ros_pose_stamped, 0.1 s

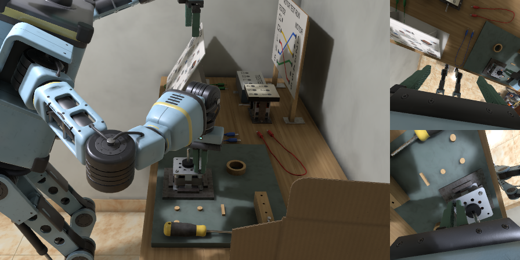R 442 -326 98, 1 0 -100, -92 39 -1, 8. L 481 46 376, 0 0 -100, 0 -100 0, 110. Base. Camera 233 -1248 734, 18 86 -48, 98 -19 3
right_pose: {position: {x: 0.4419, y: -0.3257, z: 0.0981}, orientation: {x: -0.553, y: 0.833, z: -0.001, w: 0.006}}
right_gripper: {position: 0.0078}
left_pose: {position: {x: 0.4813, y: 0.0463, z: 0.3757}, orientation: {x: 1.000, y: 0.000, z: 0.001, w: 0.001}}
left_gripper: {position: 0.1100}
base: {forward: 0.0000, left: 0.0000, turn_left: 0.000}

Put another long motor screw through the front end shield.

right_pose: {position: {x: 0.4419, y: -0.3257, z: 0.0956}, orientation: {x: -0.598, y: 0.801, z: 0.002, w: 0.006}}
right_gripper: {position: 0.0228}
left_pose: {position: {x: 0.4819, y: 0.0461, z: 0.3754}, orientation: {x: 1.000, y: 0.000, z: 0.001, w: 0.000}}
base: {forward: 0.0001, left: 0.0000, turn_left: 0.000}
